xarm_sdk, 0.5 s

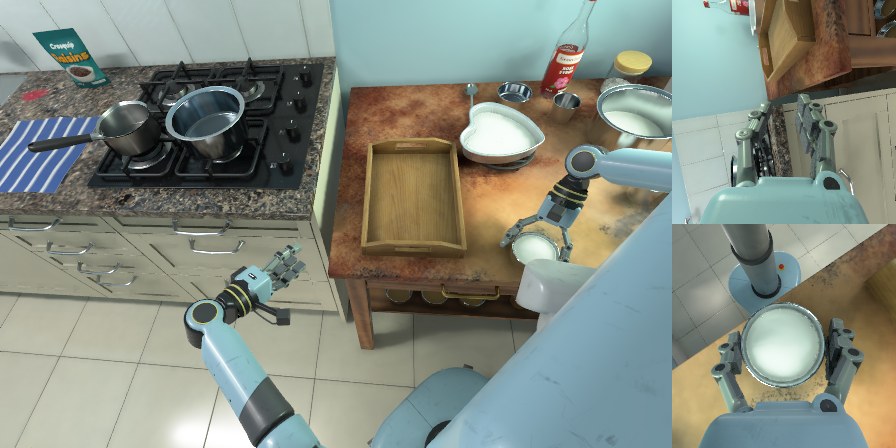R 201 -342 18, -14 60 -79, 98 22 -1, 99. L 513 67 116, 21 -92 -34, -8 33 -94, 34. Camera 118 175 792, 49 -27 -83, -63 -77 -12
right.set_servo_cartesian([200.7, -341.7, 18.5, -179.5, -37.8, 102.4])
right.set_gripper_position(812)
left.set_servo_cartesian([512.9, 66.5, 116.0, -110.1, -0.1, -167.3])
left.set_gripper_position(281)

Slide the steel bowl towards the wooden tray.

right.set_servo_cartesian([200.9, -341.8, 18.3, -179.4, -37.8, 102.4])
right.set_gripper_position(714)
left.set_servo_cartesian([513.0, 66.5, 116.2, -110.1, -0.1, -167.3])
